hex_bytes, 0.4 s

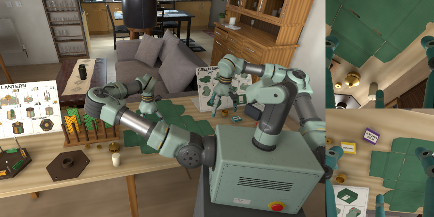R 305 590 890, 0 100 0, -99 0 14, 131, tips 0 -75 149, 63 37 149, -63 37 149. L -65 669 848, 0 100 0, 99 0 -14, 142, tips 0 82 147, 71 -41 147, -71 -41 147. Base. Camera 1605, 1 56 83, 100 -1 0

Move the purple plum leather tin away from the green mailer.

81879392A7F77FD7E40E18008087E88288157DA7D88157DA800800800800800800000800800800800800800800800800800800800
